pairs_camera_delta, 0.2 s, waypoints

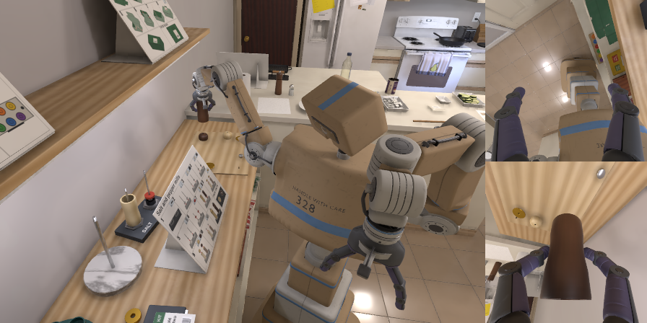R -203 -265 1483, -11 41 91, -98 12 -18, 47, tips 0 -32 146, 0 32 146. L 236 244 584, 0 83 56, -83 -31 46, 126, tips 0 75 146, 0 -74 147. Base. Camera 902, 1 -83 -56

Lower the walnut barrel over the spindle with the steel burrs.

R: position x=-52 y=+14 z=-22 rotation rx=+0.0 ry=-11.8 rz=-7.8 grip=-15 thumb thumb_x=+0 thumb_y=+23 thumb_z=-7 index index_x=+0 index_y=-34 index_z=-12 | L: position x=+0 y=+0 z=+0 | base forward=+0 left=+0 turn_left=+0.0
